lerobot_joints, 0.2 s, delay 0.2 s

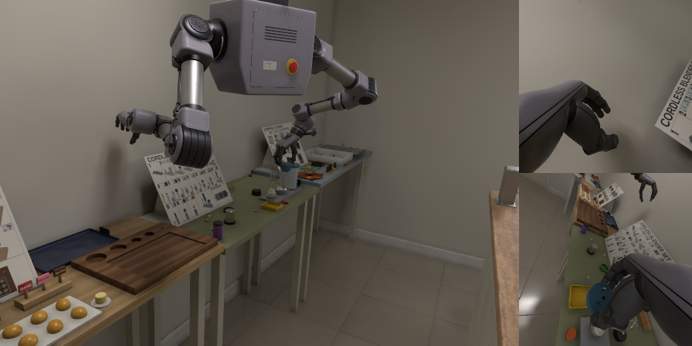R joints -30 67 113 95 -57 -77, 278 -397 989, 0 0 -100, 13 99 0, 50, tips 15 11 125, 23 75 125, 5 75 125, -12 42 56, -28 39 52. L joints -40 17 139 0 -19 5, 370 280 1144, 67 -2 -74, -72 22 -66, 40, tips 15 -19 124, 23 -74 125, 5 -75 125, -13 -75 122, -34 -75 109. Torso joints 648. Base. Camera -985 782 1393, 75 -61 -26, -62 -78 6
{"right_j1.pos": -30.3, "right_j2.pos": 66.7, "right_j3.pos": 113.4, "right_j4.pos": 95.5, "right_j5.pos": -56.6, "right_j6.pos": -77.2, "right_grip.pos": 52, "right_thumb_x.pos": 14.7, "right_thumb_y.pos": 10.6, "right_thumb_z.pos": 124.6, "right_index_x.pos": 23.0, "right_index_y.pos": 75.1, "right_index_z.pos": 125.3, "right_middle_x.pos": 5.0, "right_middle_y.pos": 75.4, "right_middle_z.pos": 124.9, "right_ring_x.pos": -11.7, "right_ring_y.pos": 42.2, "right_ring_z.pos": 56.0, "right_little_x.pos": -27.5, "right_little_y.pos": 39.3, "right_little_z.pos": 51.5, "left_j1.pos": -40.1, "left_j2.pos": 17.2, "left_j3.pos": 138.8, "left_j4.pos": 0.1, "left_j5.pos": -19.1, "left_j6.pos": 5.4, "left_grip.pos": 42, "left_thumb_x.pos": 15.1, "left_thumb_y.pos": -19.0, "left_thumb_z.pos": 124.1, "left_index_x.pos": 22.9, "left_index_y.pos": -74.3, "left_index_z.pos": 125.4, "left_middle_x.pos": 5.0, "left_middle_y.pos": -74.6, "left_middle_z.pos": 125.3, "left_ring_x.pos": -13.2, "left_ring_y.pos": -74.7, "left_ring_z.pos": 121.8, "left_little_x.pos": -33.9, "left_little_y.pos": -75.0, "left_little_z.pos": 109.5, "t1.pos": 647.8, "forward.pos": 0.0, "left.pos": 0.0, "turn_left.pos": 0.0}

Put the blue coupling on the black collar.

{"right_j1.pos": -6.5, "right_j2.pos": 56.4, "right_j3.pos": 94.8, "right_j4.pos": 92.6, "right_j5.pos": -79.7, "right_j6.pos": -83.0, "right_grip.pos": 36, "right_thumb_x.pos": 16.8, "right_thumb_y.pos": 36.4, "right_thumb_z.pos": 120.6, "right_index_x.pos": 22.1, "right_index_y.pos": 61.0, "right_index_z.pos": 122.4, "right_middle_x.pos": 5.0, "right_middle_y.pos": 63.2, "right_middle_z.pos": 121.7, "right_ring_x.pos": -11.5, "right_ring_y.pos": 41.9, "right_ring_z.pos": 56.6, "right_little_x.pos": -27.2, "right_little_y.pos": 38.9, "right_little_z.pos": 51.8, "left_j1.pos": -40.1, "left_j2.pos": 17.2, "left_j3.pos": 138.8, "left_j4.pos": 0.2, "left_j5.pos": -19.2, "left_j6.pos": 5.4, "left_grip.pos": 42, "left_thumb_x.pos": 15.2, "left_thumb_y.pos": -18.9, "left_thumb_z.pos": 124.1, "left_index_x.pos": 22.7, "left_index_y.pos": -73.8, "left_index_z.pos": 125.3, "left_middle_x.pos": 5.0, "left_middle_y.pos": -74.0, "left_middle_z.pos": 125.3, "left_ring_x.pos": -13.6, "left_ring_y.pos": -75.1, "left_ring_z.pos": 121.7, "left_little_x.pos": -34.0, "left_little_y.pos": -75.2, "left_little_z.pos": 109.5, "t1.pos": 647.9, "forward.pos": 0.0, "left.pos": 0.0, "turn_left.pos": 0.0}
